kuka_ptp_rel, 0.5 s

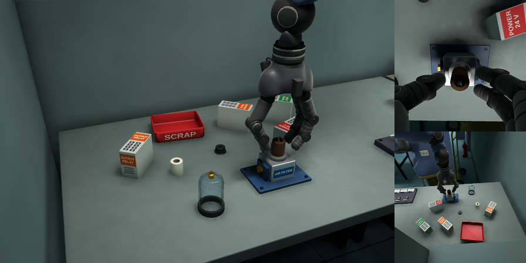R joints 123 15 -107 131 -64 19 -46, 501 46 95, 0 -1 -100, -33 -94 1, 43, tips 0 -33 176, 15 32 178, -15 32 178. Torso joints 575. Camera 85 582 482, 70 -53 -48, -61 -79 -1

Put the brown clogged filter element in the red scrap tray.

PTP_REL {A1 -0.02, A2 -0.04, A3 -0.01, A4 -0.07, A5 -0.01, A6 0.00, A7 -0.03}
GRIP(34.4)
SET_thumb({thumb_x 0.0, thumb_y 4.6, thumb_z 0.1})
SET_index({index_x 0.0, index_y -5.9, index_z 0.1})
SET_middle({middle_x 0.0, middle_y -6.3, middle_z 0.0})
